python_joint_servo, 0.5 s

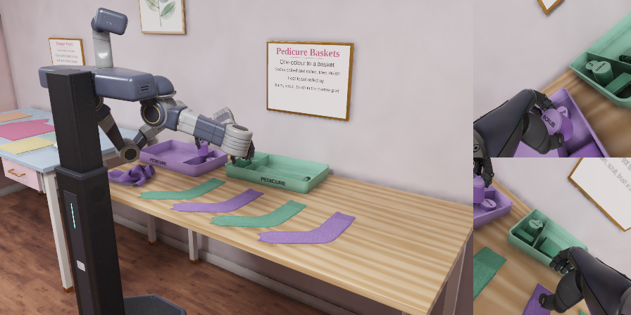R joints 73 74 -97 115 45 -64 50, 472 -260 151, 0 1 -100, 100 -1 0, 55, tips 15 11 124, 21 82 126, 4 82 126, -12 82 121, -27 85 109. L joints -10 35 -15 85 -7 -81 23, 590 50 133, 7 0 -100, -100 2 -7, 47, tips 15 -16 124, 22 -77 126, 4 -78 125, -12 -72 122, -28 -74 109. Torso joints 610. Base. Camera -918 -1313 751, 75 58 -32, 60 -80 -2
right.servo_j([1.265, 1.299, -1.693, 2.000, 0.794, -1.118, 0.876])
right.gripper.move(0.055)
right.move_thumb(0.015, 0.011, 0.124)
right.move_index(0.021, 0.082, 0.126)
right.move_middle(0.004, 0.082, 0.126)
right.move_ring(-0.012, 0.082, 0.121)
right.move_little(-0.027, 0.085, 0.109)
left.servo_j([-0.173, 0.611, -0.265, 1.477, -0.121, -1.408, 0.401])
left.gripper.move(0.047)
left.move_thumb(0.015, -0.016, 0.124)
left.move_index(0.022, -0.077, 0.126)
left.move_middle(0.004, -0.078, 0.125)
left.move_ring(-0.012, -0.072, 0.122)
left.move_little(-0.028, -0.074, 0.109)
torso.move(0.610)
base.move(0.000, 0.000, 0.000)

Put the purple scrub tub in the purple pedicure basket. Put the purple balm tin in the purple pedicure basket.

right.move_index(0.021, 0.081, 0.126)
left.servo_j([-0.171, 0.588, -0.267, 1.462, -0.128, -1.370, 0.407])
left.gripper.move(0.032)
left.move_thumb(0.016, -0.037, 0.120)
left.move_index(0.021, -0.066, 0.124)
left.move_middle(0.004, -0.070, 0.123)
left.move_ring(-0.012, -0.072, 0.121)
